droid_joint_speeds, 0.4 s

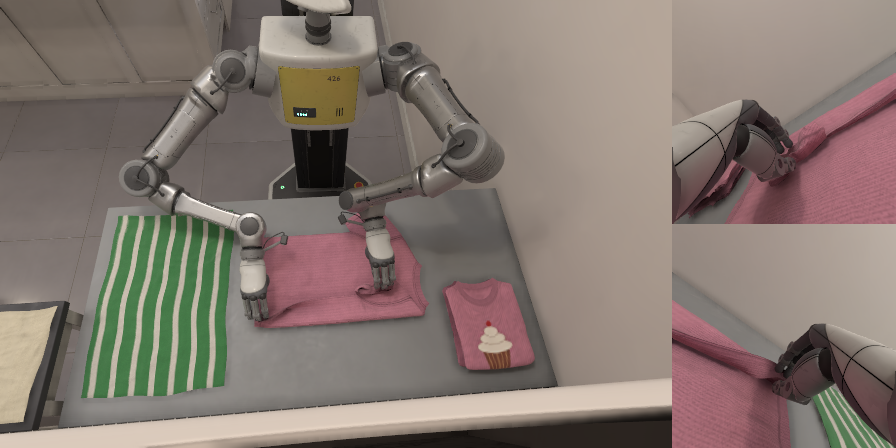R joints 46 53 -72 115 -10 -67 93, 682 -169 833, 51 2 -86, 86 3 51, 13, tips 16 36 135, 25 65 135, 6 64 135, -11 65 131. L joints 102 38 -121 124 -159 92 -40, 608 153 838, 54 9 -84, -83 -14 -54, 15, tips 16 -35 134, 25 -66 135, 6 -66 135, -11 -66 131. Torso joints 626. Base. Camera 924 -6 1844, -44 4 -89, 4 100 3

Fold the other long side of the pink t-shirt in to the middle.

[0.11, 0.04, -0.03, 0.05, 0.30, -0.04, -0.07, 0.80, -0.002, -0.013, -0.001, 0.000, 0.011, -0.001, 0.000, 0.011, 0.000, 0.000, 0.011, 0.000, 0.04, 0.04, 0.02, 0.01, 0.09, -0.10, -0.04, 0.75, -0.003, 0.015, 0.001, 0.000, -0.016, 0.001, 0.000, -0.014, 0.000, 0.000, -0.016, 0.000, 0.002, 0.000, 0.000, 0.000]
